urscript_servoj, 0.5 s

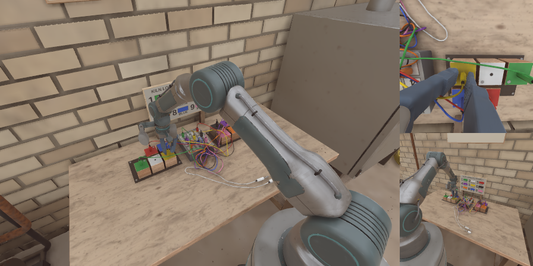R joints -10 57 72 3 50 28, 706 124 93, 1 4 -100, 34 94 4, 19. Torso joints 282. Base. Camera 45 324 760, 66 -40 -64, -54 -84 -3
servoj([-0.1694, 0.9877, 1.2611, 0.0455, 0.8679, 0.4877])
rq_move(202)
set_torso([0.282])
set_base([0.000, 0.000, 0.0000])

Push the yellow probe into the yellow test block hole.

servoj([-0.1722, 0.9507, 1.2594, 0.0428, 0.9072, 0.4937])
set_base([0.000, 0.000, -0.0003])
